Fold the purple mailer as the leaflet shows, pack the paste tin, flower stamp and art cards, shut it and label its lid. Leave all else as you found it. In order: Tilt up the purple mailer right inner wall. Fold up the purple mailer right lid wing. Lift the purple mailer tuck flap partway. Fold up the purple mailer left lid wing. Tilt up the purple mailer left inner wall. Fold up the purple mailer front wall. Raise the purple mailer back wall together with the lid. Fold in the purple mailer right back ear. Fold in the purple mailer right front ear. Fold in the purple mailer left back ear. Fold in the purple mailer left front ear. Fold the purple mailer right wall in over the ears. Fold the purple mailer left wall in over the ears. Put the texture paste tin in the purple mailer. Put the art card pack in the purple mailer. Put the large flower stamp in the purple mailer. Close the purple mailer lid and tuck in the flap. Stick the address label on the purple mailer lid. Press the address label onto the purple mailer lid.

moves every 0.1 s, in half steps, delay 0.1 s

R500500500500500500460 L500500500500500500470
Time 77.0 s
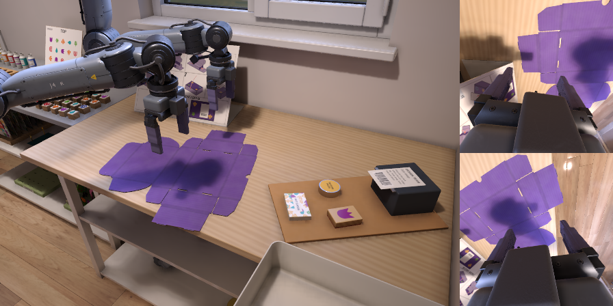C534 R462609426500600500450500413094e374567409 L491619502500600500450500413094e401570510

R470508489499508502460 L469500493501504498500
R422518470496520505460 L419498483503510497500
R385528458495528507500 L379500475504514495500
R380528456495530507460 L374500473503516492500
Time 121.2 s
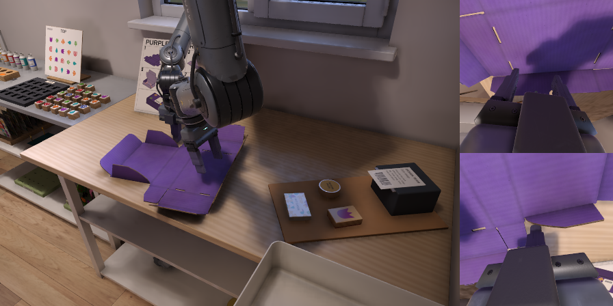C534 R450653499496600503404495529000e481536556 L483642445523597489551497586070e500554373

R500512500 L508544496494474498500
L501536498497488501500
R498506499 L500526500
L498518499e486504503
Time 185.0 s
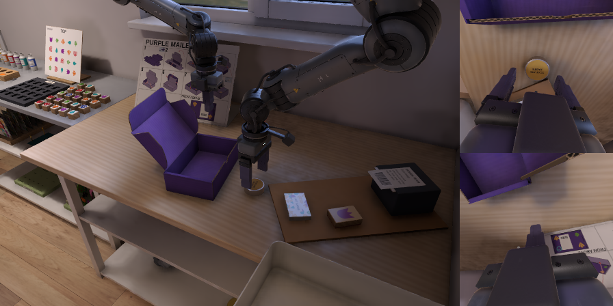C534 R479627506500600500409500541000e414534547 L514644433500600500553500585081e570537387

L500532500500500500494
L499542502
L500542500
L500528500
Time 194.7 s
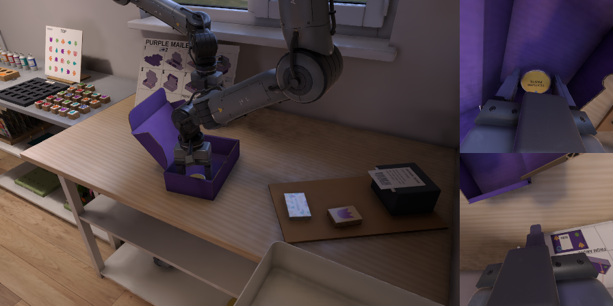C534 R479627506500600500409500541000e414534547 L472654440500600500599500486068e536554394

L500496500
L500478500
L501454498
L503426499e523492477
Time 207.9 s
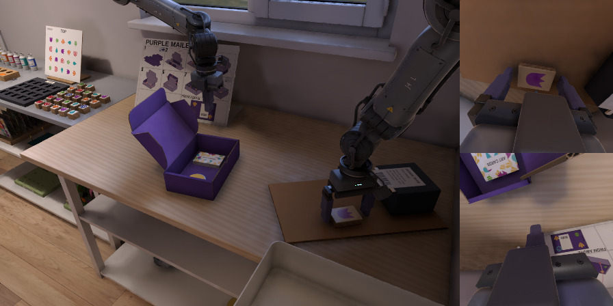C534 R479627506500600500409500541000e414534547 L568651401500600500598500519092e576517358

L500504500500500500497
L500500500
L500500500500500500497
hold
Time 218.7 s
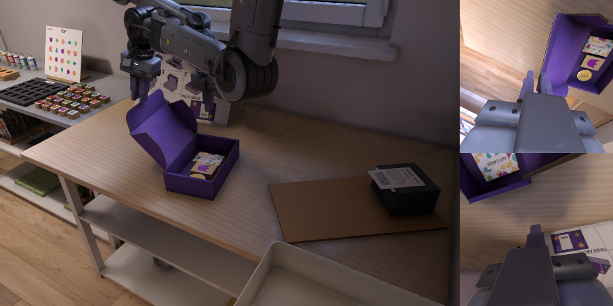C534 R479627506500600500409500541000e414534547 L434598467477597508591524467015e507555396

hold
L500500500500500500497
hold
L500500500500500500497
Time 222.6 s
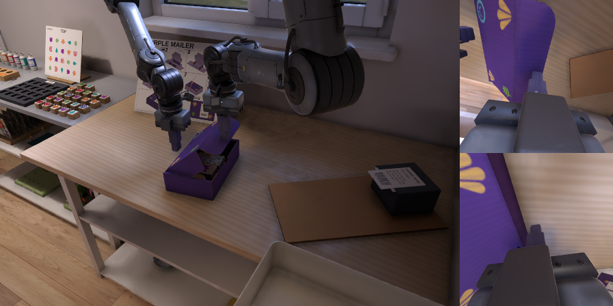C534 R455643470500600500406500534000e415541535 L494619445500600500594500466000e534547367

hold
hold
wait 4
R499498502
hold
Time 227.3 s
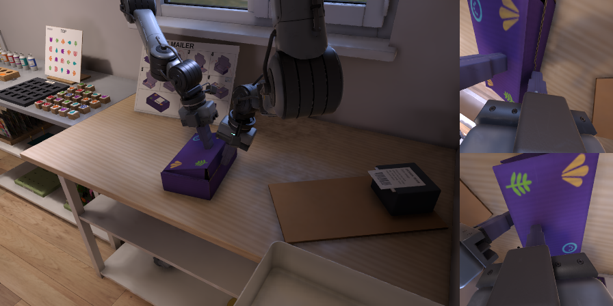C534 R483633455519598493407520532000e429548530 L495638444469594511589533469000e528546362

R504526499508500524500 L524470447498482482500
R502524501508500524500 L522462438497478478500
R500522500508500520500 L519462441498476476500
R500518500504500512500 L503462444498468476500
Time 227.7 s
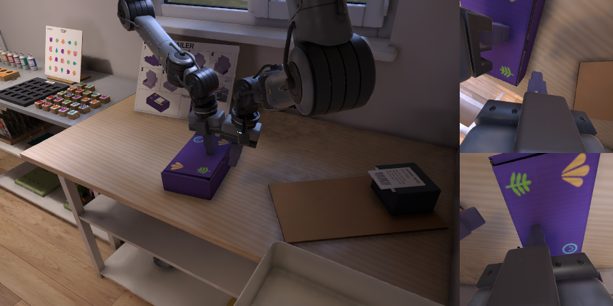C534 R483638455503600499406503533000e428551522 L500631433480598506596521481000e533541355

R500512500 L486462444497460478500
R500506500 L484468451498462482500e556478499
L488476462497470486500e551486512
L486478467498474487500e558496534
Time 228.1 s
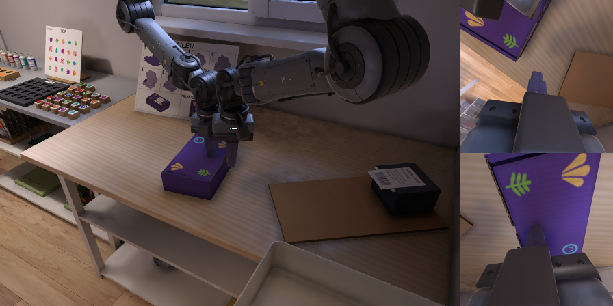C534 R483639455499600500406499533000e428552518 L498624422494600501600506508000e546535351

R500492500 L492482474500482489500
R500464500 L496492482498492495500
R502432501
R500412500
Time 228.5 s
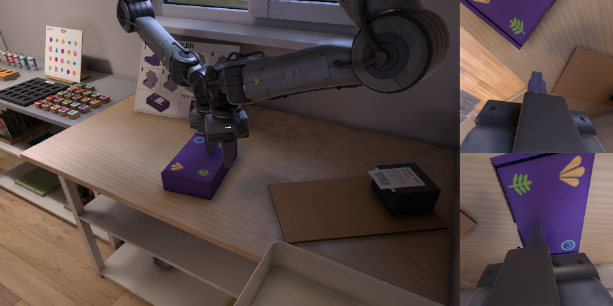C534 R483634455500600500406500533000e428551519 L497621418500600500598500519000e556534357

R498426499
R500462500
R500490500 L500500500
hold
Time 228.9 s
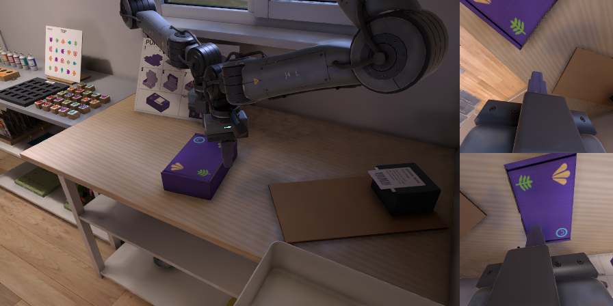C534 R483622455500600500406500533000e429550525 L496621418500600500598500519000e555534357

hold
R500500500
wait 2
B500500496
B501498484
B503497467
B504495451
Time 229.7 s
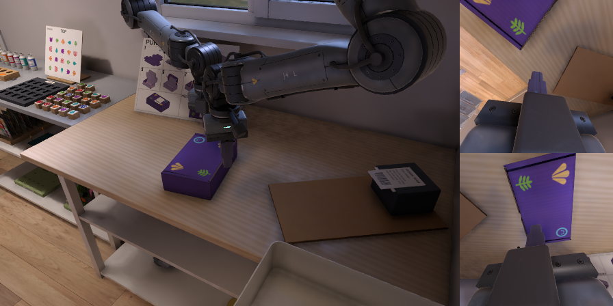C534 R483622455500600500406500535000e430550526 L496621418500600500599500517000e553534356

B505494440
B505494435
B505494436
B504495442
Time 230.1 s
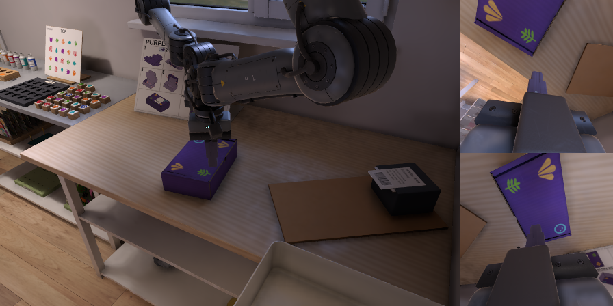C534 R480622458500600500415500552000e443550539 L484621419500600500600500497000e526534346

B503496453
B502497468
B501498485
hold
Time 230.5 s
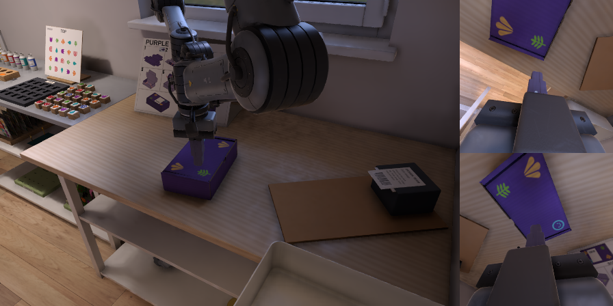C534 R478622460500600500422500563000e451550544 L478621421500600500599500484000e513534344

hold
hold
hold
L532502501517526500540
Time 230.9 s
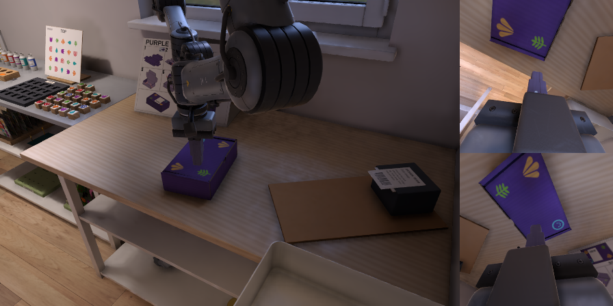C534 R478622460500600500422500563000e450550544 L478621421500600500599500484000e513534344

L565502502532550499540
L577500498537558498540
L577500505539560499539
L579500505541560498500
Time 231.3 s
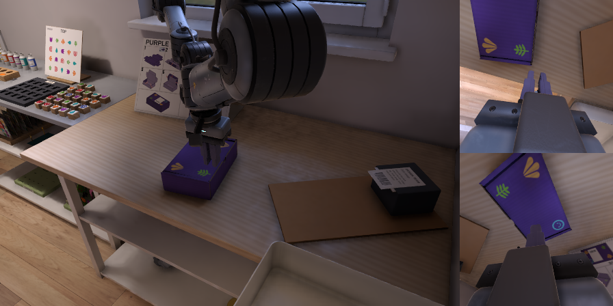C534 R478622460500600500422500563000e450550544 L491621421505598521587506451027e511524333

L580500501539560497500
L581500500539560499500
L581498500539560499500
L580498497539560497500
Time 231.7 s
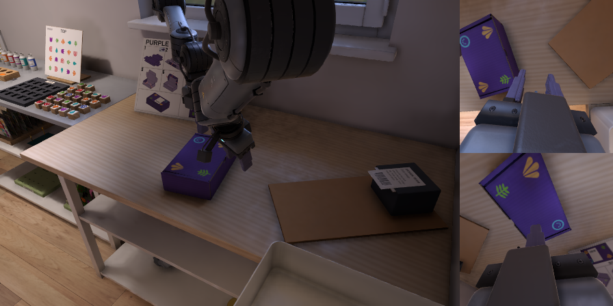C534 R478622460500600500422500563000e450550544 L506621422518589541562522425044e511519329

L580498497539560497500
L580498497539558499500
L582498496539558499500
L583498494537560498500
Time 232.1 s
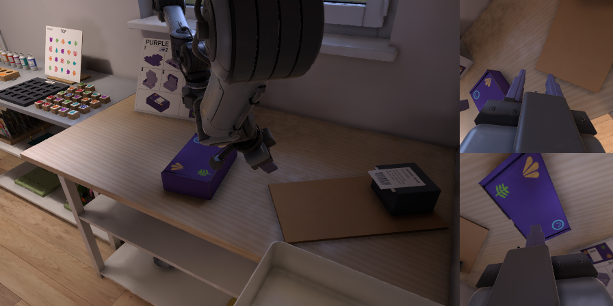C534 R478622460500600500422500563000e450550544 L527621421544573553520549415044e507521329

L581498493537560498500
L580498491539560497500
L581498489539560497500
L579498488537560498500
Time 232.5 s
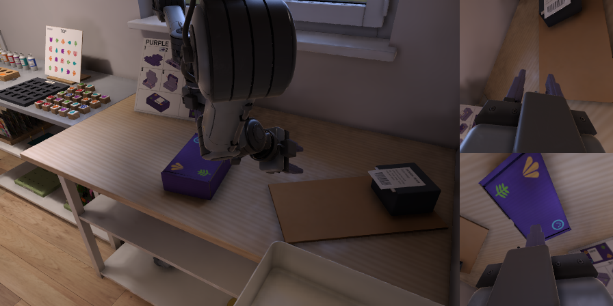C534 R478622460500600500422500563000e450550544 L545620418568557546485573433044e502529335

L579500488536560500500
L577504487539560499500
L577508487537560498500
L572516490534556500500
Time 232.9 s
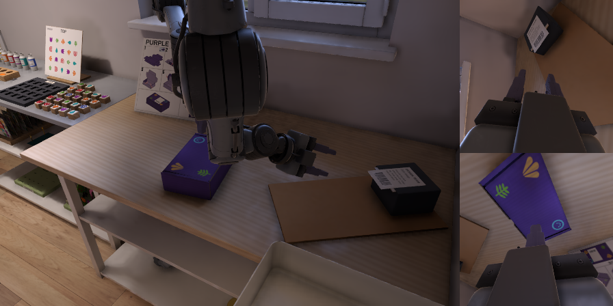C534 R478622460500600500422500563000e450550544 L562621416585546526463587469044e497539346

L568524495530546500500
L562534499517528500500
L554536503
L533522503
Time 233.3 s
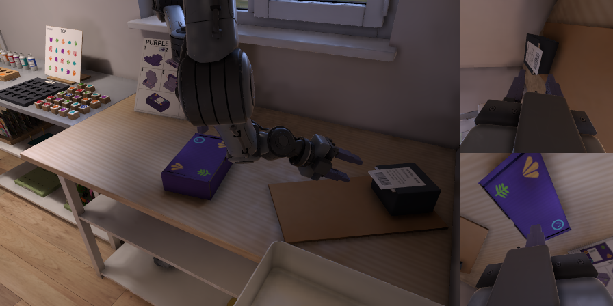C534 R478622460500600500422500563000e450550544 L575626415590542509458591496044e497546357

L512508502
L502504501
hold
hold
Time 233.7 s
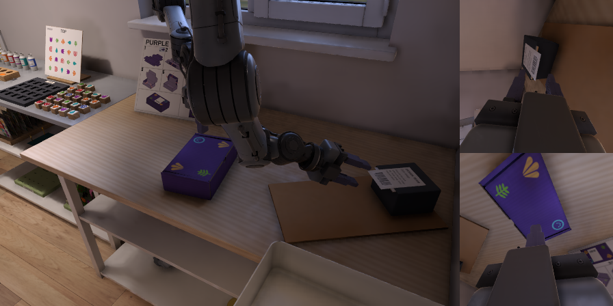C534 R478622460500600500422500563000e450550544 L580629415590542508458591496044e499547360

hold
hold
L514504503
L530508505
L540510508
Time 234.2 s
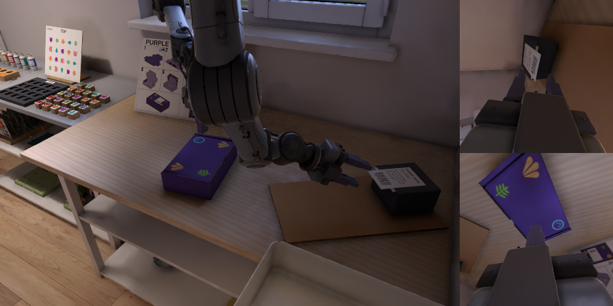C534 R478622460500600500422500563000e450550544 L581629415590542508458591496044e499547360

L536510507500500500486
L532508505
L528506504
L523502502
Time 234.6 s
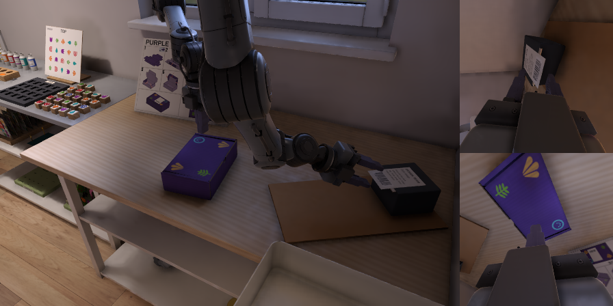C534 R478622460500600500422500563000e450550544 L590632417590542509458591496044e504549365

L513500500
L504500499
hold
L502500501500500500470
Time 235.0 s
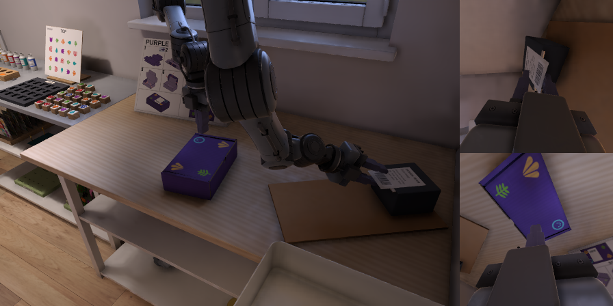C534 R478622460500600500422500563000e450550544 L592632417590542509458591496030e505549365

hold
hold
hold
L498498499
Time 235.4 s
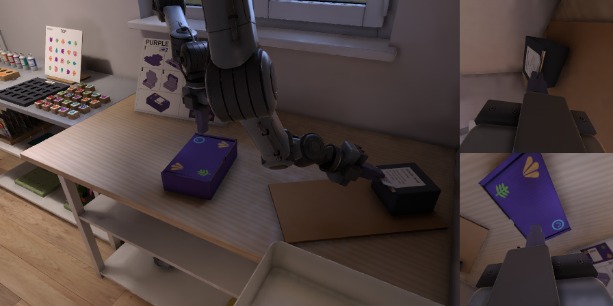C534 R478622460500600500422500563000e450550544 L593632417590542509458591496000e505549365

L500488500
L503476499
L507462498499500508500
L506448500499500515500
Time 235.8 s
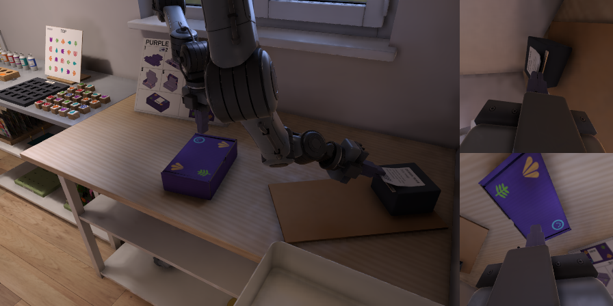C534 R478622460500600500422500563000e450550544 L593629417590542509458591496000e505548363

L503434499498500518500
L489430500498500518500
L471430498499500515500
L458440498498500510500
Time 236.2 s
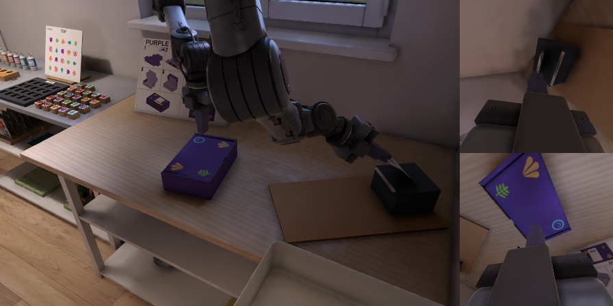C534 R478622460500600500422500563000e450550544 L593615417584554508447584495000e507541351

L469466497
L489490500
hold
hold
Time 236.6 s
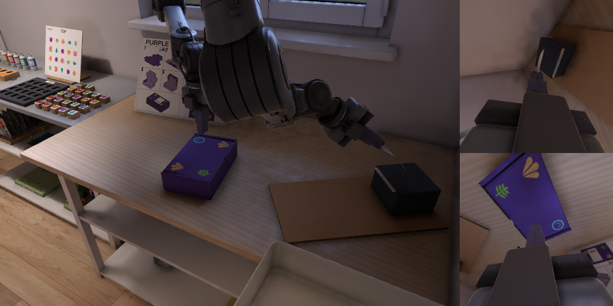C534 R478622460500600500422500563000e450550544 L586607416581557507443582494000e506537345

hold
hold
R501502539500512500520 L472500518500476500500
R504506576500522500500 L443502535500454500500
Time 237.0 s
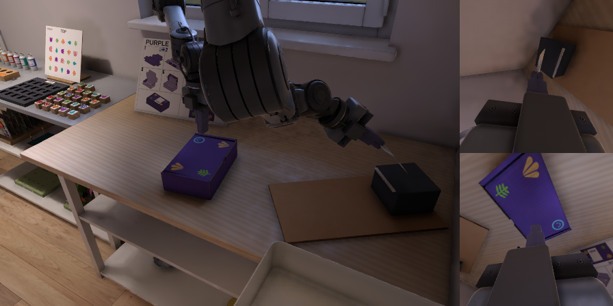C534 R478622460500600500422500563000e450550544 L586607416582557507443582494000e505537345

R501508592500526500500 L428506540502446501500
R503508591500528500500 L428504540502444501500
R506506589500528500500 L426502539500444500500
R504506582500524500500 L426504539500444500500
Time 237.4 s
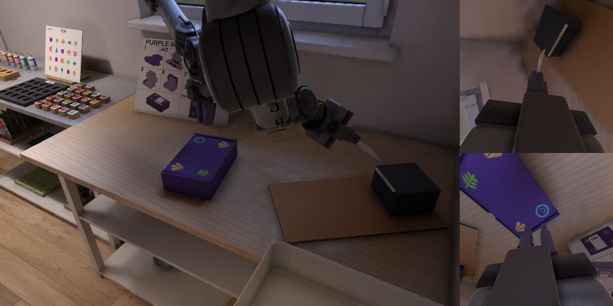C534 R479623478500600500435500576020e439543555 L573608425573557537449582474000e507528336

R501504551500514500500 L426504539500444500500
R502502518 L425502537500444500500
R502500501 L424502534500444500500
R502500501501500498500 L423504536500444500500
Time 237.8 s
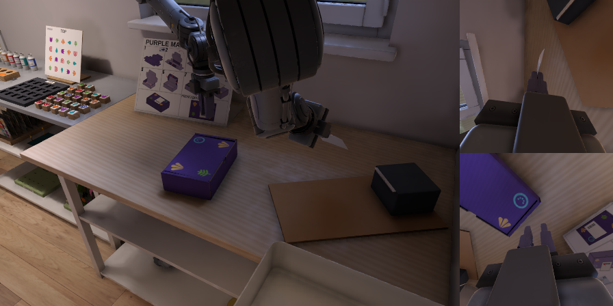C534 R479624490500600500445500583020e430537559 L556608433552557564464582455000e511521331

L424504534500446500500
R500500500 L424502534499444502500
L423502532499444502500
L423504532500444500500
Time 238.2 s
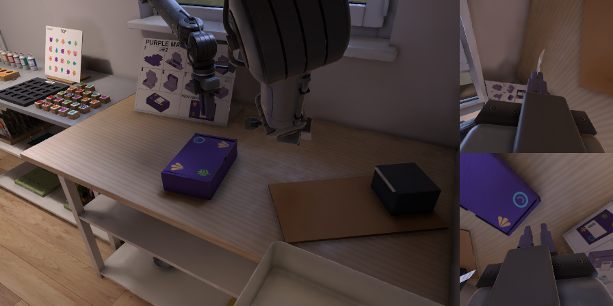C534 R479624490500600500445500583020e432537560 L539609441521558579485582444000e516518330

L421504531502444501500
L421502529500444500500
L422502527500444500500
L424504528499446502500
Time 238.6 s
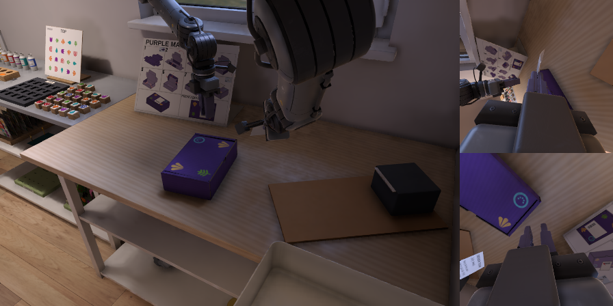C534 R479624490500600500445500583020e432537560 L521610447487557581509582444000e522520334

L425504526499446502500
L425502526500444500500
L423504523500444500500
L425504524500444500500
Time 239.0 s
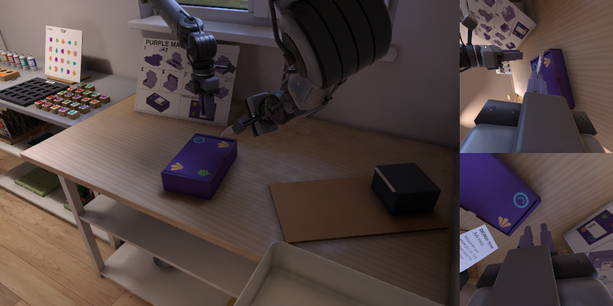C534 R479624490500600500445500583020e432537560 L504610453456557569531582452000e531526344

L426506522498444499500
L429510519498446499500
L438526514500446500500
L450538508500450500500
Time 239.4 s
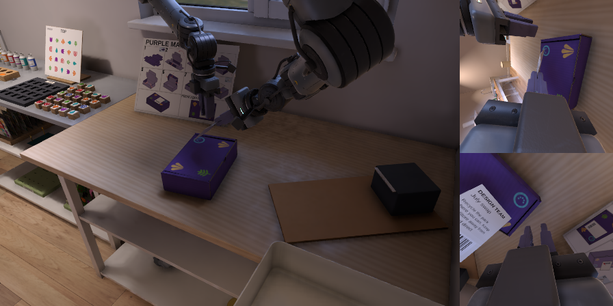C534 R479624490500600500445500583020e432537560 L486613458429557541550582471000e541534369

L473526505500470500500
L491510501498488499500
hold
L500500500500500500500
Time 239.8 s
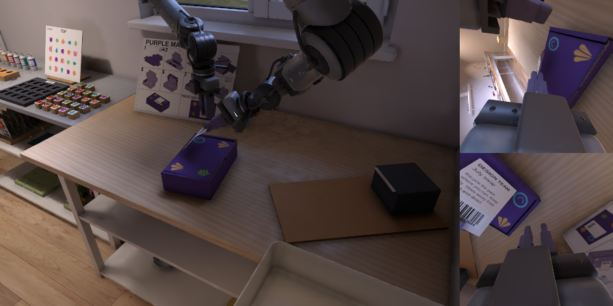C534 R479624490500600500445500583020e432537560 L481617459423557527554582481000e543536378

L499500502
hold
hold
L499516502
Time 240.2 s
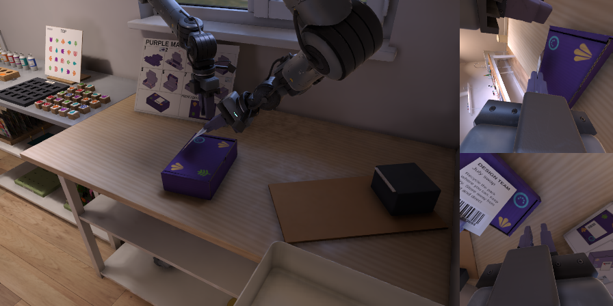C534 R479624490500600500445500583020e432537560 L481618459422557527554582481000e543536379

L499534502
L504534499
L515530495
L520532492
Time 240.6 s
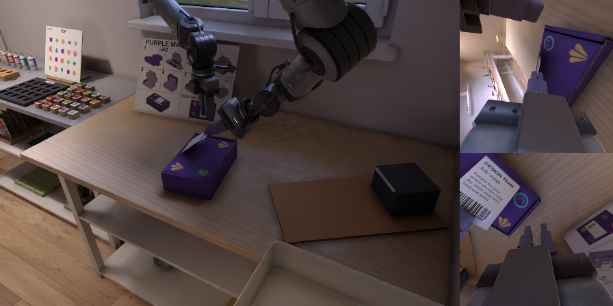C534 R479624490500600500445500583020e432537560 L481623459422557527554582481000e542538381

R498502493 L517532493
R483508458 L513532494
R468514418 L510532495
R461518403 L508530496
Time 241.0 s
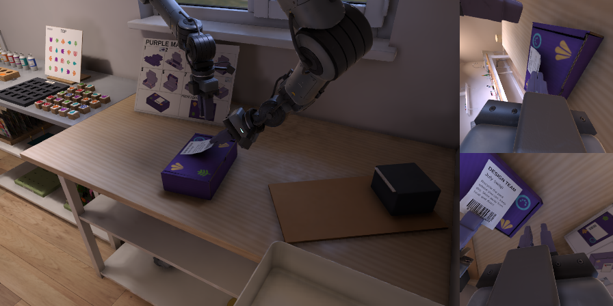C534 R477625483500600500445500583020e441541559 L485631457422557527554582481000e541539385

R461522407 L504526499
R465542426 L503516499
R477562447
R489556473
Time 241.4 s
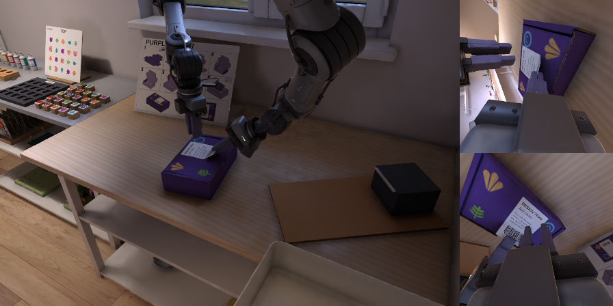C534 R470631467501600500445500583020e451548550 L486635457422557527554582482000e540540388

R495534492 L502500501498500499510
R497516501
Re487500495
hold
